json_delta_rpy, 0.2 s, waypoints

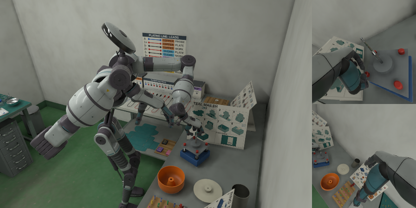R 348 -579 574, 1 0 -100, 100 0 1, 119, tips 21 -14 152, 30 130 154, 6 130 155. L 568 -96 132, 5 10 -99, -99 -8 -6, 5, tips 24 -39 133, 29 -74 135, 9 -55 79. Base. Camera 460 -1360 1127, -11 86 -51, 99 11 -3

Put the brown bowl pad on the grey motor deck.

{"right": {"position": {"x": 0.1, "y": -0.2, "z": 0.0}, "thumb": {"thumb_x": -0.1, "thumb_y": 0.1, "thumb_z": 0.0}, "index": {"index_x": 0.0, "index_y": -0.1, "index_z": 0.0}, "middle": {"middle_x": 0.0, "middle_y": -0.1, "middle_z": 0.0}}, "left": {"position": {"x": -0.7, "y": 0.8, "z": 40.0}, "rotation": {"roll": 0.0, "pitch": 0.2, "yaw": 0.0}, "grip": 0.12, "thumb": {"thumb_x": 1.0, "thumb_y": 8.0, "thumb_z": 1.0}, "index": {"index_x": -2.0, "index_y": -9.0, "index_z": 0.0}, "middle": {"middle_x": 0.0, "middle_y": 2.0, "middle_z": 9.0}}, "base": {"forward": 0.1, "left": 0.1, "turn_left": 0.0}}
